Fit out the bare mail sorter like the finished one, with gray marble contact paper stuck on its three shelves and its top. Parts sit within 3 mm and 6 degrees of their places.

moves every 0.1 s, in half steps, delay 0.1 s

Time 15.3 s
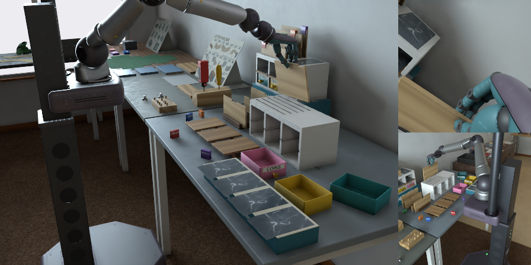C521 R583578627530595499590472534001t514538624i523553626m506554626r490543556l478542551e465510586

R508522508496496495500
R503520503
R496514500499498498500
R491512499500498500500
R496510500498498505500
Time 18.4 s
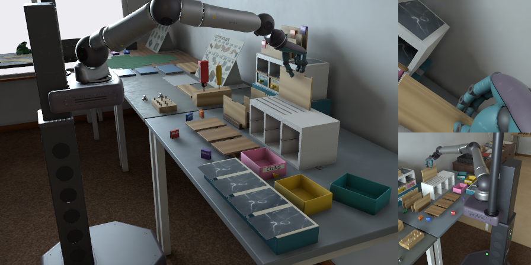C521 R589587628516599503592484535010t514534624i523559625m506559625r490541559l478541554e474525585

R484450498r500499505l500500503
R477432503r500499505
R472434527r500499503l500500502
R466452564e483454527
R463480600497500499500e491454545
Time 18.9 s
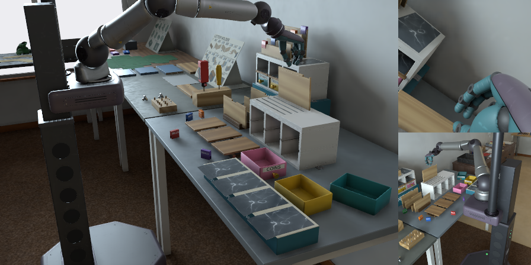C521 R586576630516599503592484535010t515534624i524560625m506560625r490540565l478540558e471519585

R462506617
R464526621l501500501
R465542619
R468550617498498501500
R470558614499498503500
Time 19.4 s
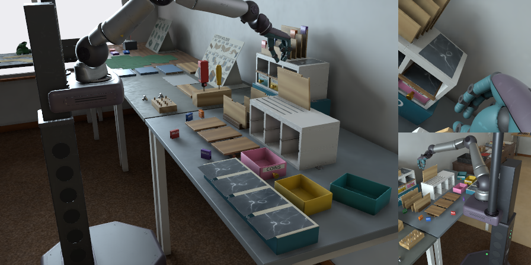C521 R579579654516599502592484535011t515534624i524560625m506560625r490540566l479540559e470511597

R472564611500498504500l500499500e520506574
R473570607500500506500e522516573
R476576603500500506500e524524572
R476582599500500506500e525532572
R477588592501500508500
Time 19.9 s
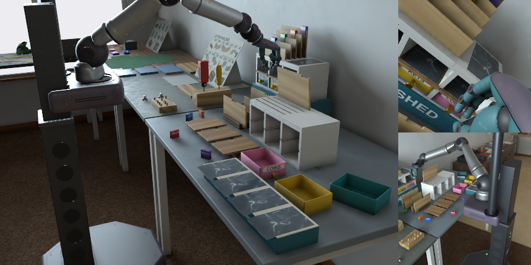C521 R573593677513599502593488536011t515534624i524560625m506560625r490540566l479539559e475513614

R480590582501500508500
R484588565501500508500
R489578546
R491558525
R496532512
